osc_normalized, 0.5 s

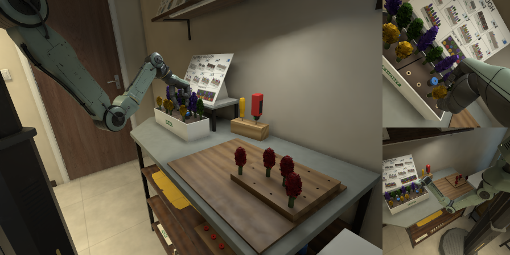R 628 -230 182, -11 -17 -98, 84 -54 0, 27, tips 20 23 149, 20 85 150, 8 54 76, -13 52 68. Base. Camera -368 -574 446, 89 27 -35, 27 -96 -8

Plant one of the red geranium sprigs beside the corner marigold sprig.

[-0.499, -0.422, 0.140, 0.054, -0.034, -0.011, 0.40, -0.001, -0.006, 0.000, 0.000, 0.029, 0.000, -0.004, -0.009, 0.068, 0.000, -0.014, 0.059, 0.000, 0.000, 0.000]
